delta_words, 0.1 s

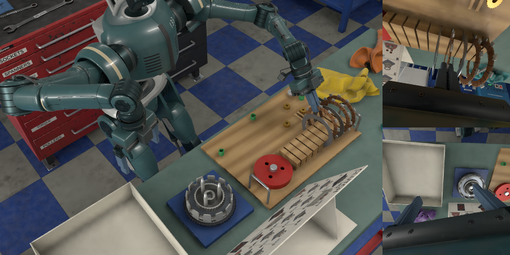R -181 846 673, 0 100 0, 59 0 81, 110. L 364 1034 992, 38 80 -46, 77 0 63, 2. Base. Camera 2032, -4 74 67, 100 6 0

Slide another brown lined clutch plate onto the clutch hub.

R left 1 L left 18 up 41 away 21 tipaway 0 close 2 B500500500
